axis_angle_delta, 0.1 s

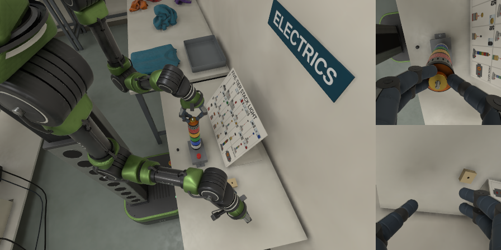R 444 -384 171, 30 17 -94, -36 93 5, 56, tips 0 -37 145, 12 37 147, -12 36 147. L 350 -33 279, -5 2 -100, 98 -20 -5, 19, tips 0 21 144, 12 -10 144, -12 -20 147. Base. Camera 301 -518 947, 3 56 -83, 98 -18 -9

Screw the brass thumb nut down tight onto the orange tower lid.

right position: 0.0 0.0 0.0; gripper: 5.7; thumb: 0.0 0.1 0.0; index: 0.0 0.0 0.0; middle: 0.0 0.0 0.0
left position: 0.0 -0.1 0.0; rotation: 0.01 0.01 1.00 5.5; gripper: 2.2; thumb: 0.0 0.1 0.0; index: 0.0 -0.2 0.0; middle: 0.0 -0.1 0.0
base: 0.0 0.0 0.0
